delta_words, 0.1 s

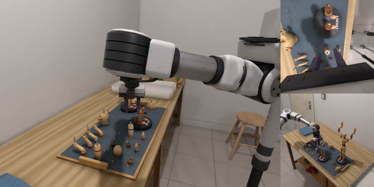R -31 343 723, 2 100 4, 99 -1 -13, 41. Base. Camera 486, 0 34 94, 100 -1 0

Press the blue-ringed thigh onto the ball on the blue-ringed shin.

R left 7 down 24 near 21 tipnear 2 ccw 3
